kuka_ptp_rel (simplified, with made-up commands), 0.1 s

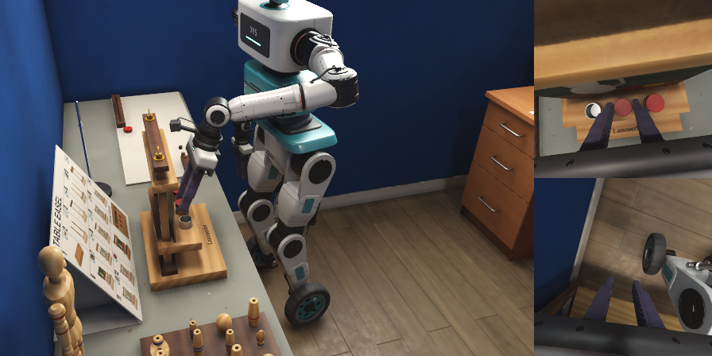R joints -40 26 -16 76 -163 31 14, 20 -341 467, 0 0 -100, 0 100 0, 36. L joints 104 68 -113 92 -90 58 -167, 558 406 957, 37 -7 -93, -21 -98 -1, 38. Torso joints 396. Base. Camera 906 1456 1728, -42 -73 -54, -88 48 3

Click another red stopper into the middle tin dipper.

L: GRIP(48.9)
